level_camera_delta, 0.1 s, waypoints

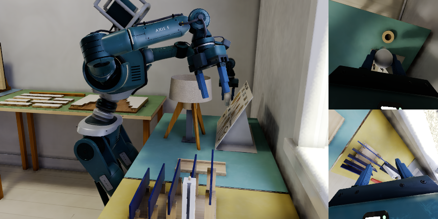R 149 179 845, 25 93 -26, 66 -36 -66, 66. L 384 410 1744, 0 100 0, 99 0 -17, 44. Base. Camera 553, 0 27 96, 100 -1 0

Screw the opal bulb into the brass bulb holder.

R499500499500499501500 L454412448500497499494 B500500500
